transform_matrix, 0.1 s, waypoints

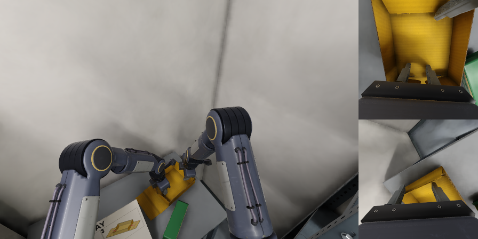R 543 -177 42, 33 10 -94, -94 11 -32, 70. L 492 -49 14, 4 -10 -99, -93 -36 0, 40. Base. Camera 55 -21 794, 76 -20 -62, -25 -97 0
right matrix: -0.074 -0.940 0.332 0.543 -0.989 0.112 0.097 -0.177 -0.128 -0.321 -0.938 0.042; gripper: 0.070
left matrix: 0.355 -0.934 0.039 0.492 -0.929 -0.357 -0.096 -0.049 0.104 -0.002 -0.995 0.014; gripper: 0.040
base: 0.000 0.000 0.000

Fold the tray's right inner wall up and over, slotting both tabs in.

right matrix: 0.005 -0.917 0.398 0.544 -0.992 0.046 0.120 -0.180 -0.129 -0.395 -0.910 0.039
left matrix: 0.355 -0.934 0.040 0.491 -0.929 -0.357 -0.098 -0.048 0.106 -0.003 -0.994 0.005
